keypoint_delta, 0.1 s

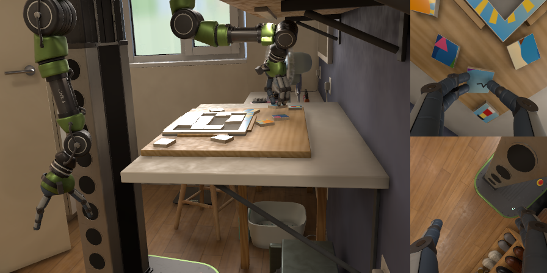R -440 497 1069, -4 99 12, 88 -3 47, 126, tips 0 -75 146, 12 74 147, -12 74 147. L 244 241 1404, 4 100 -7, -46 8 89, 30, tips 0 24 145, 12 -24 147, -12 -23 147. Base. Camera 1166, -1 25 97, 100 5 0

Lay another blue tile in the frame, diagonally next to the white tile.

R499500500501501500501500500i500500500m500500500 L419495494516500468503497496t500484494i500513496m500513496 B500500500
